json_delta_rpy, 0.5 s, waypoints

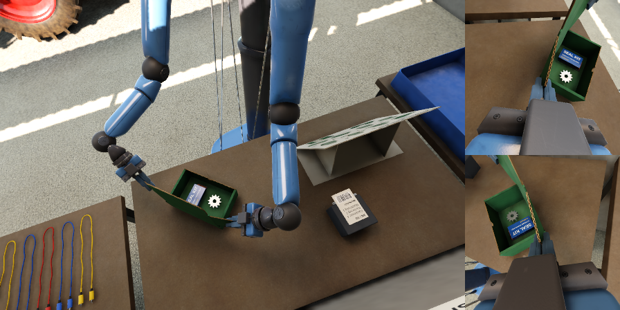R 618 -36 961, 14 73 -67, 98 -19 0, 6. L 562 300 961, 38 -65 -66, -87 -50 0, 6. Base. Camera 617 442 1717, -32 -33 -89, -55 83 -11

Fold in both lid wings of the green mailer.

{"right": {"position": {"x": -33.7, "y": 19.1, "z": -1.1}, "rotation": {"roll": 0.5, "pitch": -0.2, "yaw": -33.9}, "grip": 0.04}, "left": {"position": {"x": -25.2, "y": -28.6, "z": -1.1}, "rotation": {"roll": -0.1, "pitch": -0.5, "yaw": 33.6}, "grip": 0.04}, "base": {"forward": -0.2, "left": 0.0, "turn_left": 0.0}}
